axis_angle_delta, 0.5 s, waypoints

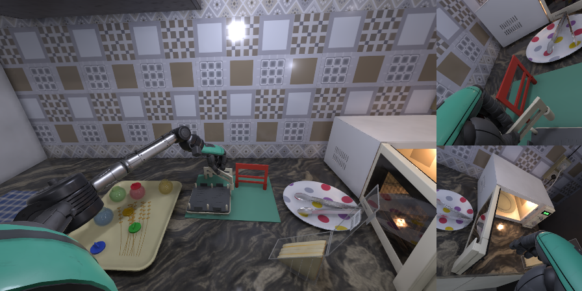R 428 -204 396, 0 0 -100, 100 0 0, 96, tips 15 -12 123, 21 106 124, 4 106 125, -13 107 122, -28 104 102. L 598 398 119, 14 -9 -99, -85 50 -17, 0, tips 16 -40 124, 16 -55 126, 4 -52 124, -12 -48 120, -28 -49 110. Base. Head 34 23. Camera 102 52 517, 74 52 -43, 56 -83 -3

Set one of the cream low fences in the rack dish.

right position: 0.0 0.0 0.0
left position: -1.6 -3.0 0.0; rotation: 0.01 -0.01 -1.00 20.5; thumb: 0.1 -2.7 -1.2; index: 0.3 1.8 -0.7; middle: 0.0 0.6 -0.3; ring: 0.0 0.1 0.0; little: 0.0 0.0 0.0
